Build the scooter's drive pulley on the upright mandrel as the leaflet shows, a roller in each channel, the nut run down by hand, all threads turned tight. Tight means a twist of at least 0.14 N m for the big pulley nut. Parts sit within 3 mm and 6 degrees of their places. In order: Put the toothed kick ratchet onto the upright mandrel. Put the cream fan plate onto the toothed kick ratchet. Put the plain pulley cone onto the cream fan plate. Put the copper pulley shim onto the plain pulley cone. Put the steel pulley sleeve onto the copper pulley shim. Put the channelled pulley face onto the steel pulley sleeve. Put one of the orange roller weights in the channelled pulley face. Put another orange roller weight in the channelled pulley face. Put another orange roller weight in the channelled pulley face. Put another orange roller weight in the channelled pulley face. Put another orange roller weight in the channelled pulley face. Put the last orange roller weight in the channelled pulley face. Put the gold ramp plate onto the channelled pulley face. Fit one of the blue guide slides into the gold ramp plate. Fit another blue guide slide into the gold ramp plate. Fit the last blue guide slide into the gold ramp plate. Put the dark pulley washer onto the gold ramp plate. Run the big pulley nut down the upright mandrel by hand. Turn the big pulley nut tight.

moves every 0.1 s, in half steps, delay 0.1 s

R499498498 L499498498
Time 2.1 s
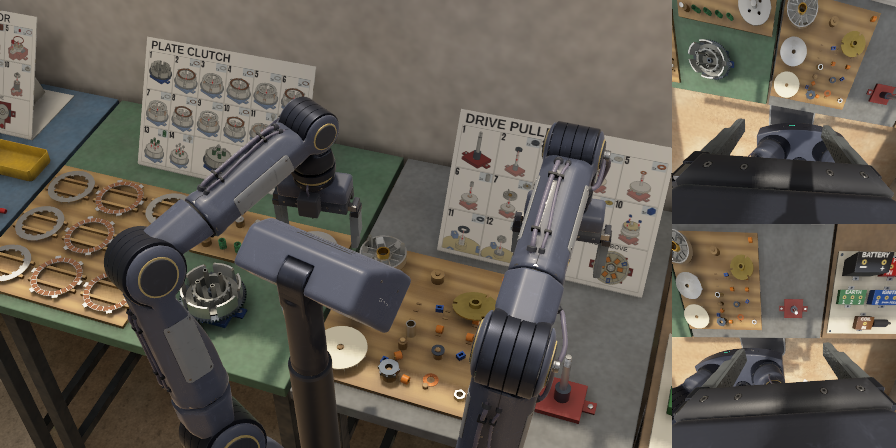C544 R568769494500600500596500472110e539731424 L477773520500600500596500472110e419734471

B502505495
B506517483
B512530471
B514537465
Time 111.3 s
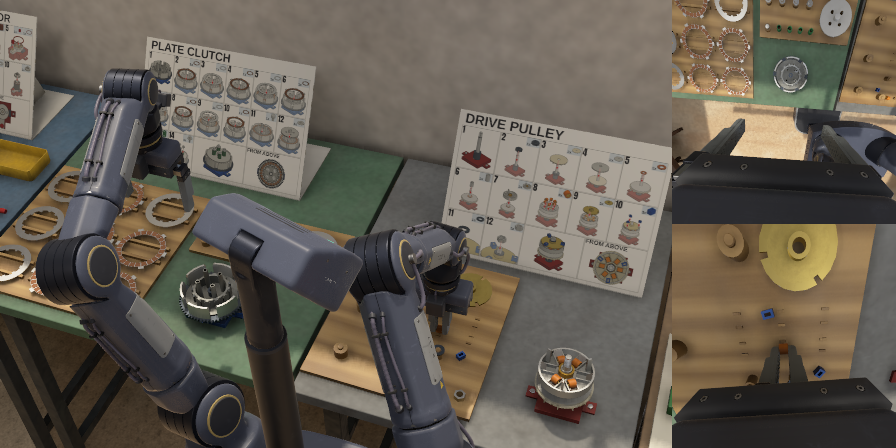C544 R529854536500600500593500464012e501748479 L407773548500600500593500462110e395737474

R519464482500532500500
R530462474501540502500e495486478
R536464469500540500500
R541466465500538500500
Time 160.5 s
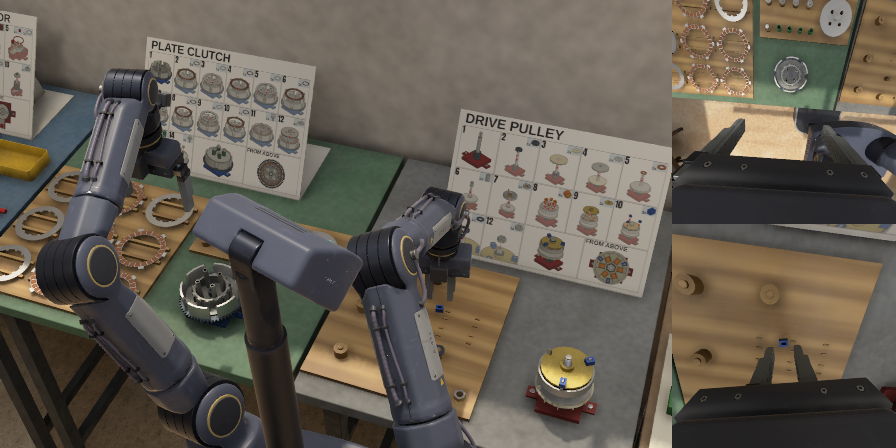C544 R530848550500600500598500481027e502753486 L407773548500600500593500462110e395737474

R502532496
R502522496
R500514497503502500500
R499508498
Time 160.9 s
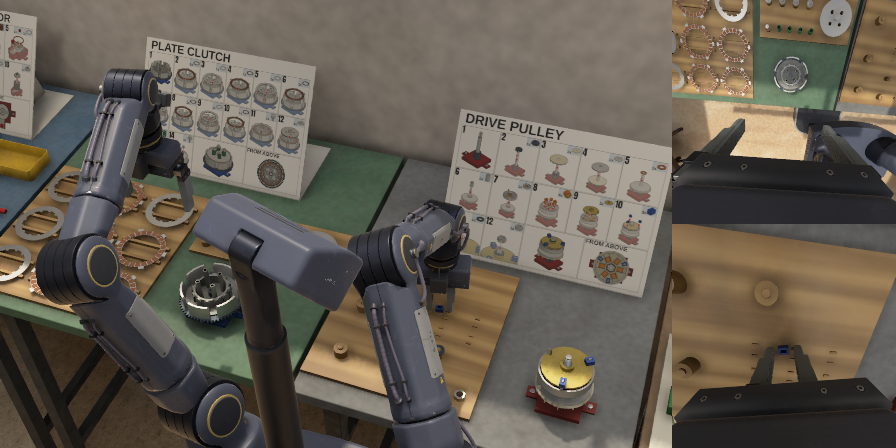C544 R530855550500600499598500481027e502756489 L407773548500600500593500462110e395737474

R500502497500500500500
hold
R502498499500500500473
hold
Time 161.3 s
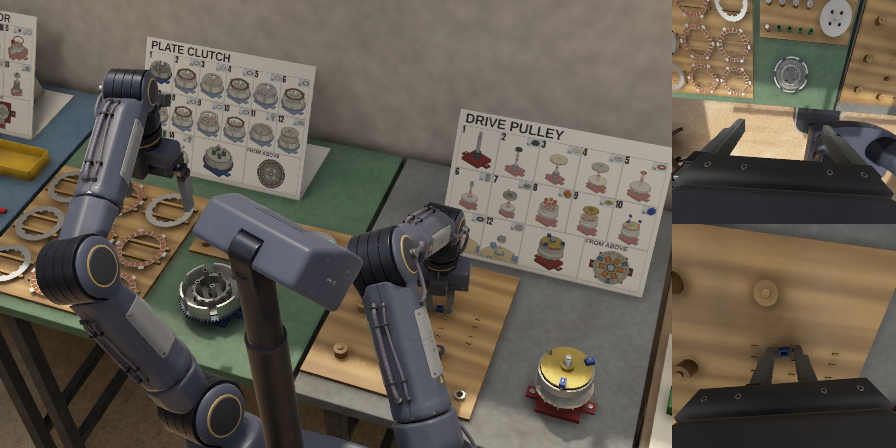C544 R530856550500600500598500480027e502756489 L407773548500600500593500462110e395737474

hold
hold
hold
hold
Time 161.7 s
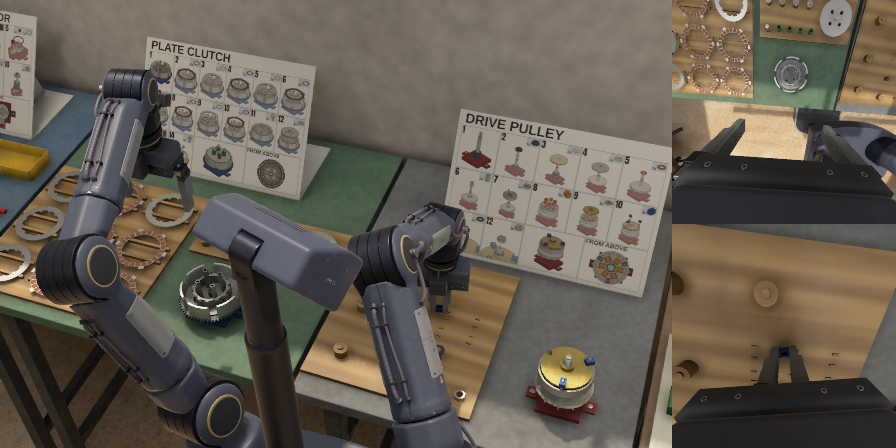C544 R530856550500600500598500480014e502756489 L407773548500600500593500462110e395737474

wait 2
R500482497
R503464495500502500500
R519448479500510500500e500478474
R537440460500520500500e504468463
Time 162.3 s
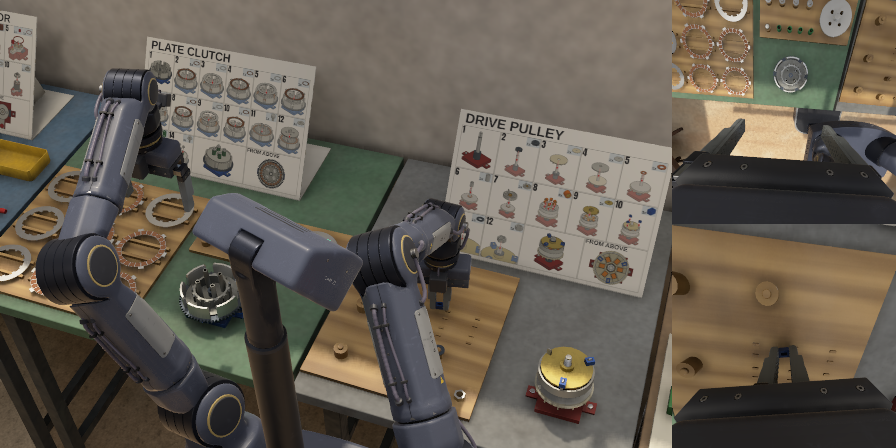C544 R530852550500600500598500480014e502755488 L407773548500600500593500462110e395737474

R552440441500526500500e514460456
R563446432500528500500e520460454
R570448424500528500500e523462451
R572452423498528501500e524466453
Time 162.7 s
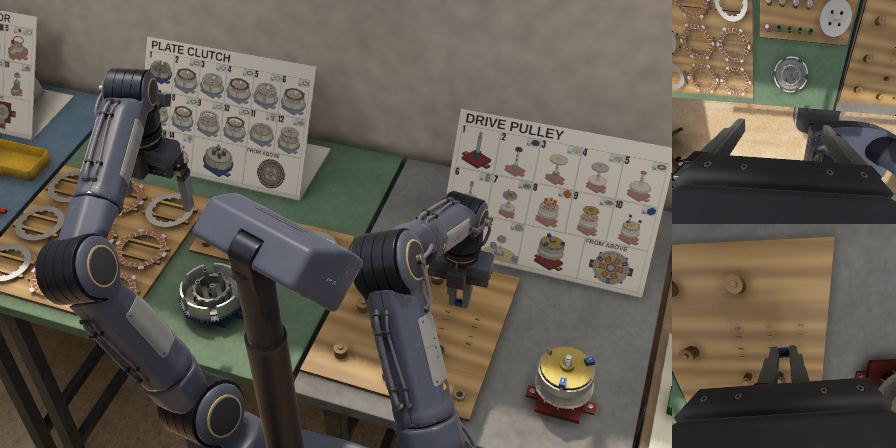C544 R540840539500600501593500463014e504747478 L407773548500600500593500462110e395737474

R573456422500528500500
R573460422499526498500
R574462419499526498500
R573466422498526501500e524480463
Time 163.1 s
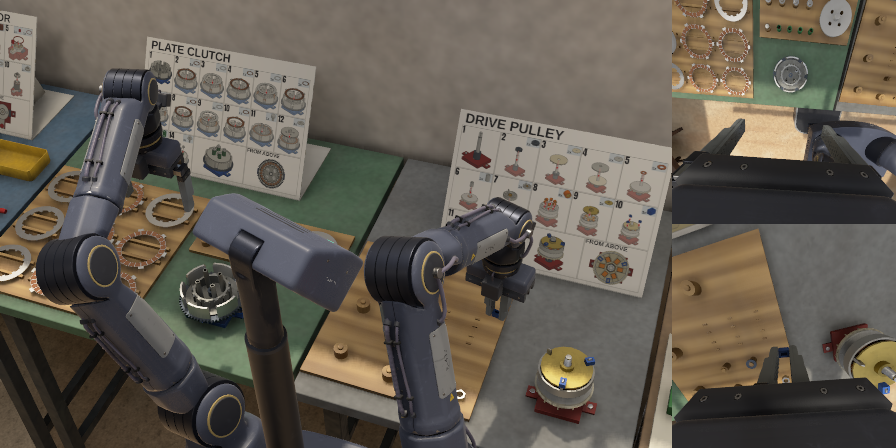C544 R555831523500600501584500445014e510739468 L407773548500600500593500462110e395737474

R571472426498528501500
R562480433499528498500
R546492448499528498500
R530500466500524500500
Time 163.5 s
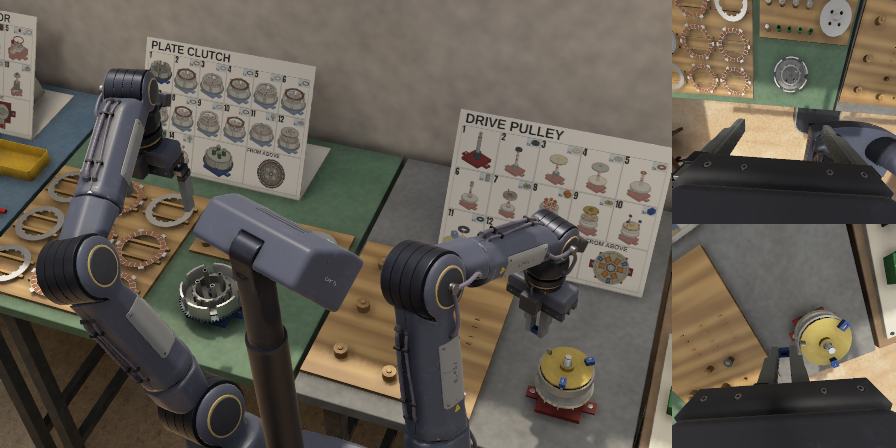C544 R570825508500600500571500430014e515736460 L407773548500600500593500462110e395737474

R516504482500516500500
hold
hold
hold
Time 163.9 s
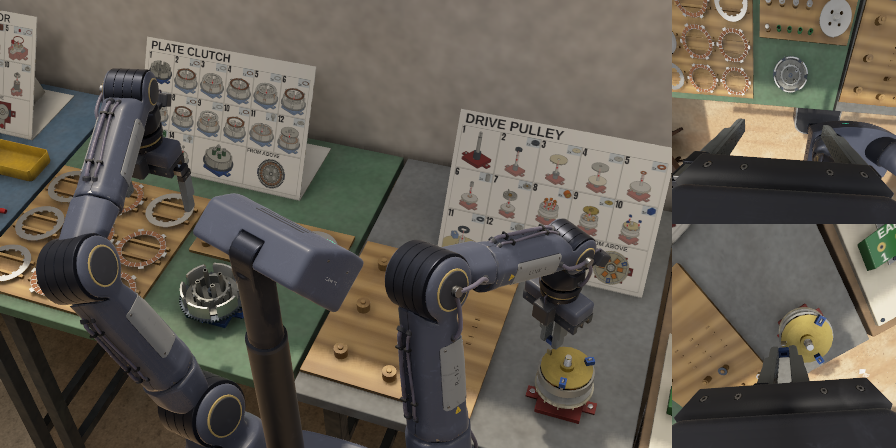C544 R574826503500600500562500422014e516736460 L407773548500600500593500462110e395737474

hold
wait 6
R499514498
R499526498
R500526497
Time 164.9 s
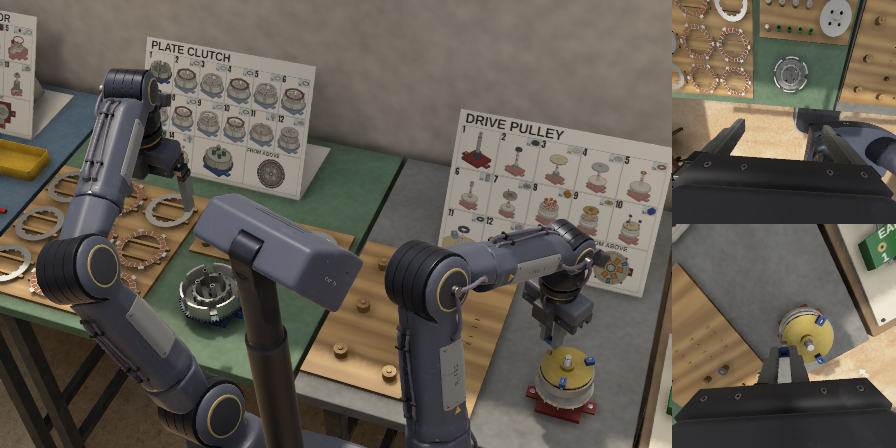C544 R573827503500600500562500422014e516736461 L407773548500600500593500462110e395737474

R500516497
R500512497
R500510497
R500512497
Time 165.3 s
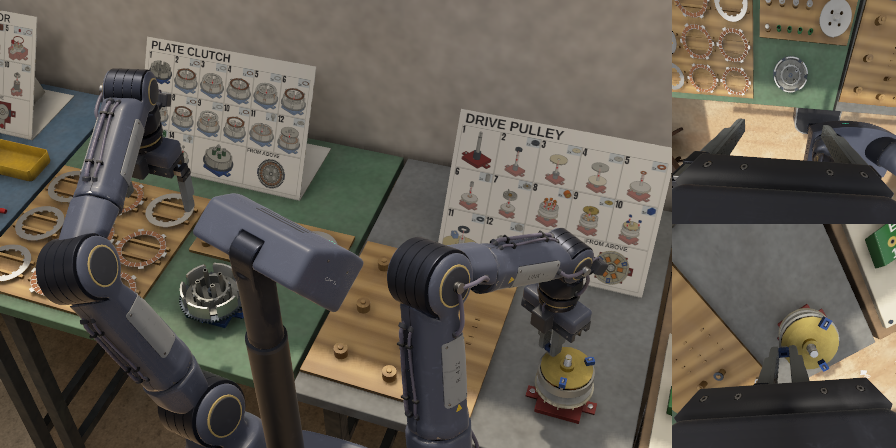C544 R573831503500600500562500422014e517736462 L407773548500600500593500462110e395737474

R502510499
hold
R499500498
hold
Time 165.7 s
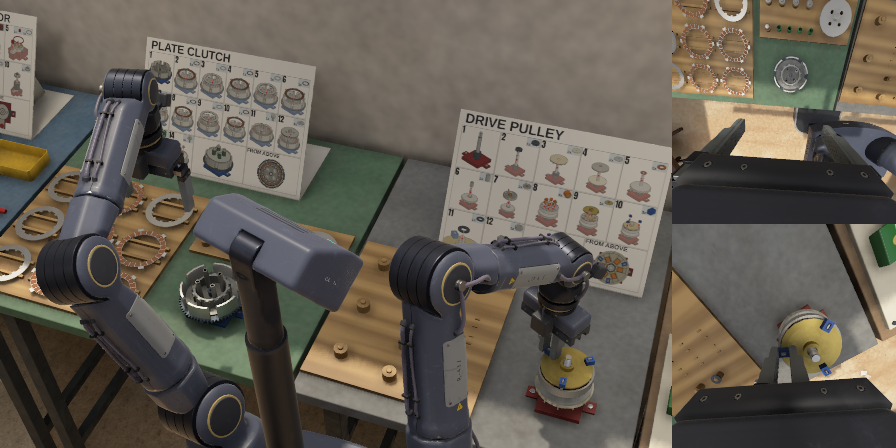C544 R574833503500600500562500422014e518737463 L407773548500600500593500462110e395737474

hold
R502500499500500500510
R502500499500500500507
hold
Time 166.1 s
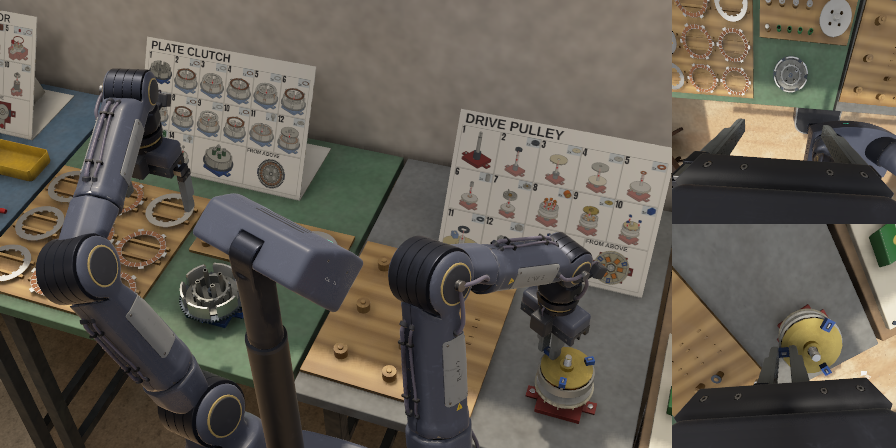C544 R573833503500600500562500422014e518737463 L407773548500600500593500462110e395737474

hold
hold
hold
hold
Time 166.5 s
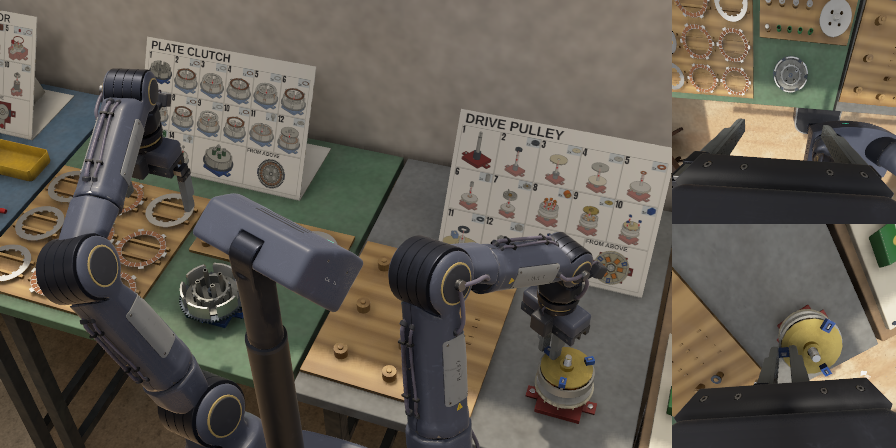C544 R574833503500600500562500422014e518737464 L407773548500600500593500462110e395737474

hold
hold
hold
R500482497
R494468499e487496487
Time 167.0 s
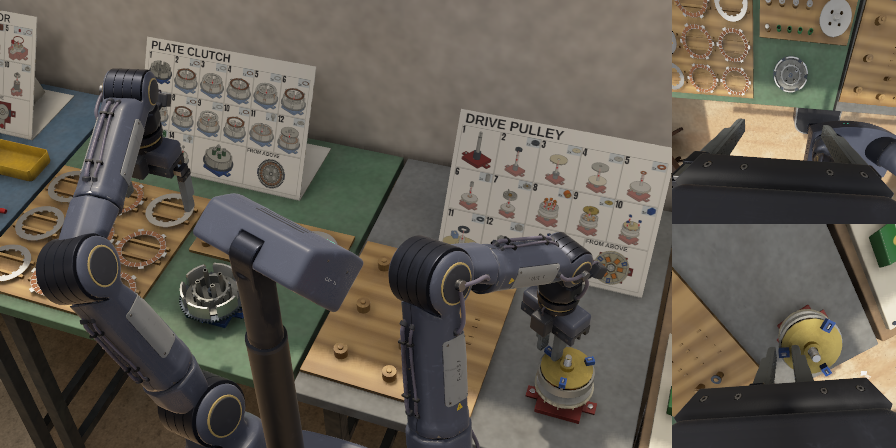C544 R574833503500600500562500422021e518737464 L407773548500600500593500462110e395737474

R471468508500494500500e475496484
R444480519500488500517e465496485
R423498528500486500500e457500491
R409518534500486500500
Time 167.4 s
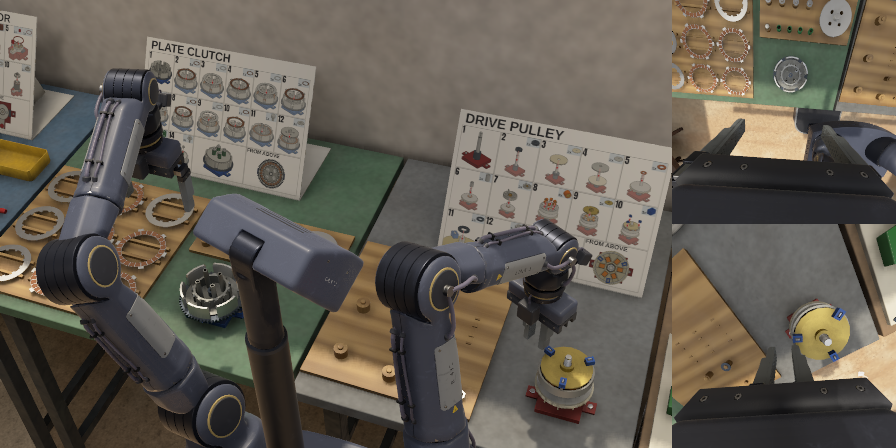C544 R566828506500600500566500425021e513736460 L407773548500600500593500462110e395737474

R405530534500486500500
R406536533500484500500
R408540532501484502500
R412542531501486502500e458518518
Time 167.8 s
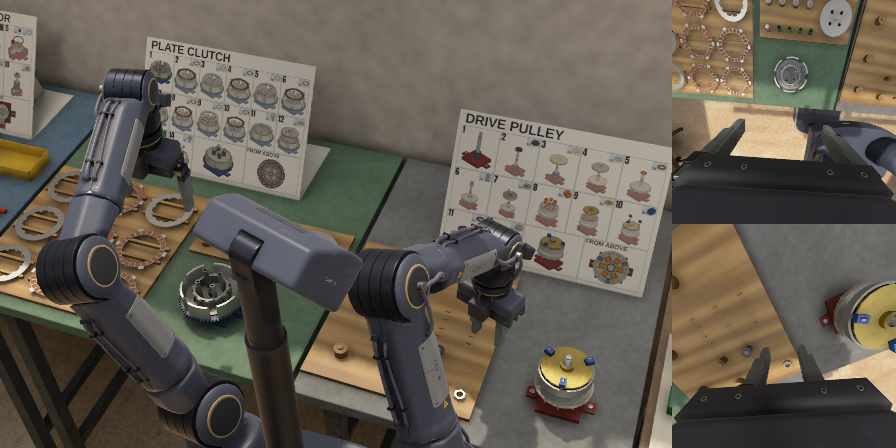C544 R546834514501600500574499433038e503737461 L407773548500600500593500462110e395737474

R418544529500486500500
R429544526500486500500
R451538518501486502500
R472528510501486502500
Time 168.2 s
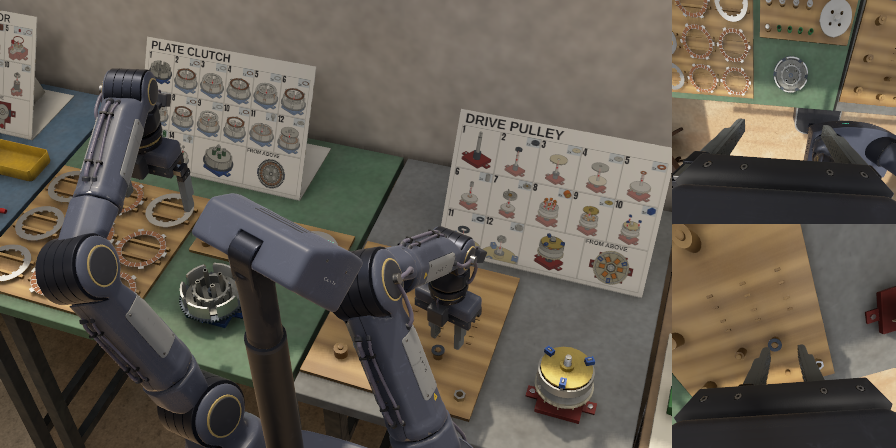C544 R529844521501600499581499441038e495742465 L407773548500600500593500462110e395737474

R488516501
hold
hold
hold
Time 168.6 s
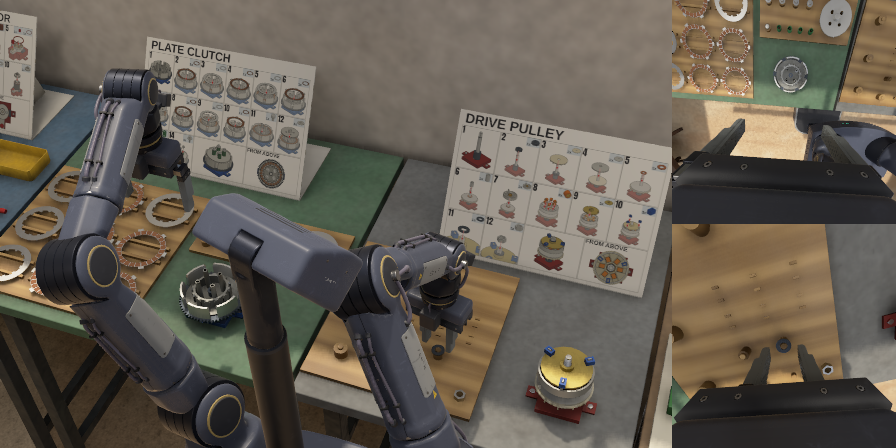C544 R527847522500600500584500445038e494743467 L407773548500600500593500462110e395737474

hold
hold
R502498499
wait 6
R502514496
R500526497500498500500
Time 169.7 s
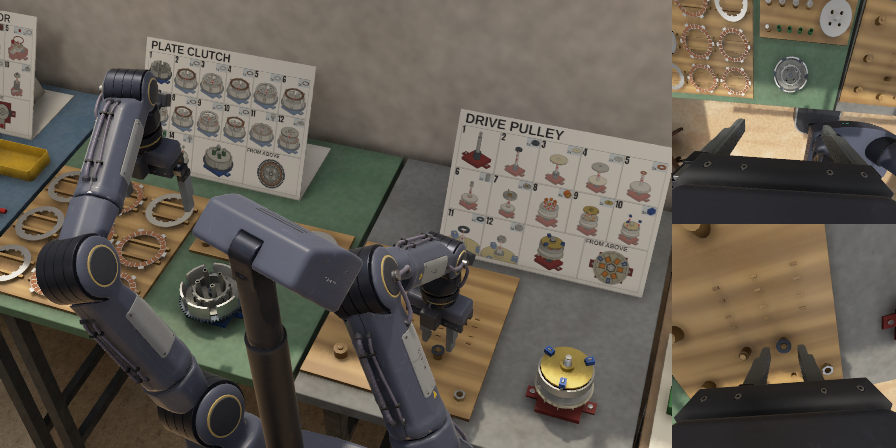C544 R527847522500600500584500445038e494743467 L407773548500600500593500462110e395737474

R500528497
R500520497
R502510496
hold
